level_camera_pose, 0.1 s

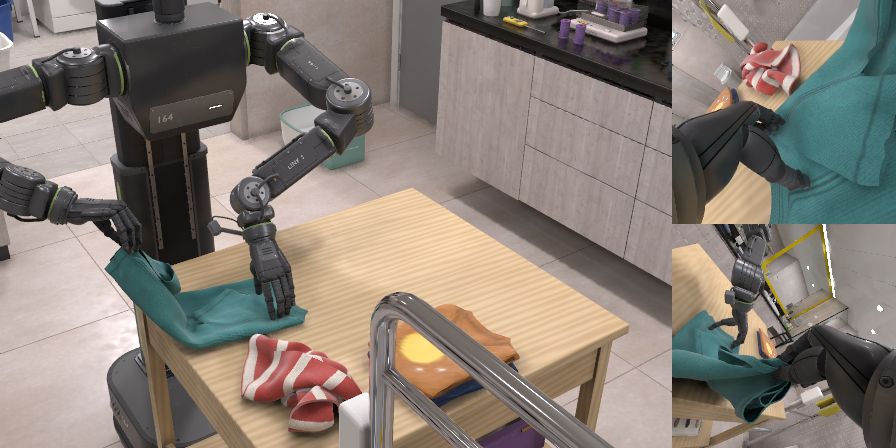R -353 760 1243, 51 83 -21, 86 -47 22, 0, tips 13 35 105, 21 43 106, 4 44 106, -10 38 102, -23 40 91. L -137 940 1333, 1 100 -2, -41 2 91, 77, tips 13 4 104, 18 -86 105, 3 -85 105, -11 -86 103, -23 -85 87. Base. Camera 1776, 0 50 87, 100 1 0
R412690561551583479586453522000t500500500i500500500m500500500r500500500l500500500 L466735583501600498459502591077t500500500i500500500m500500500r500500500l500500500 B500500500

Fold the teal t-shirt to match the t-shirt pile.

R412690561552583479585453522000t503526488i495485493m500492496 L466735583501600498459502591076t500499500r500501500l499500500
